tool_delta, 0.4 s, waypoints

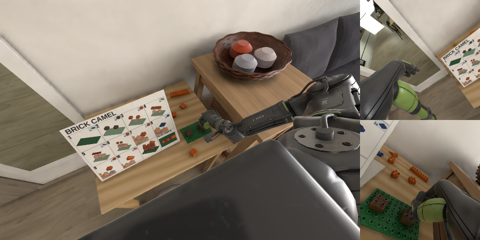R 123 657 396, -18 95 27, -40 -32 86, 0, tips 36 62 87, 16 59 127, 6 46 88, -11 44 89, -28 46 87. L -406 209 7, 0 100 0, 44 0 -90, 96, tips 15 12 123, 21 -106 124, 4 -106 125, -13 -107 122, -28 -104 102. Base. Head -26 58. Camera 1425, 0 85 53, 100 0 0

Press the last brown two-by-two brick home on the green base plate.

R500499500500501500500t487482494i501490498m501497487r501496477l506493473 L500500500 B500500500
